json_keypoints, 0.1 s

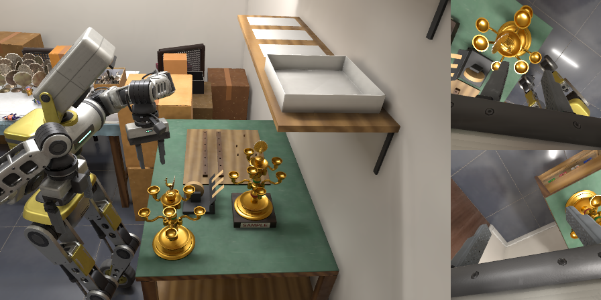R 280 -319 348, 0 0 -100, 0 100 0, 110. L 394 -104 361, 11 -14 -98, -81 -58 -1, 48. Base. Camera 735 -818 966, -14 80 -58, 98 21 5
{"right": {"points": [279.6, -319.1, 467.9, 279.6, -384.2, 348.0, 279.6, -254.2, 347.9]}, "left": {"points": [381.4, -86.5, 479.6, 366.6, -123.3, 361.3, 422.3, -83.7, 361.7]}, "base": [0.0, 0.0, 0.000]}

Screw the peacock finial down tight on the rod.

{"right": {"points": [279.7, -319.4, 467.9, 279.7, -384.3, 347.9, 279.7, -254.3, 347.9]}, "left": {"points": [420.4, -91.9, 472.5, 390.9, -109.7, 352.6, 455.1, -86.5, 352.7]}}
